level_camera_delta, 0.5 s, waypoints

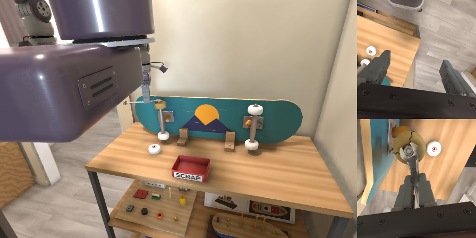R -155 266 814, -1 100 0, 9 0 -100, 14. L -400 145 618, 0 100 0, -99 0 13, 94. Base. Camera 495, -3 41 91, 100 6 0

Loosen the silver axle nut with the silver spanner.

R506500481499461499486 L500500499500500500500 B500500500
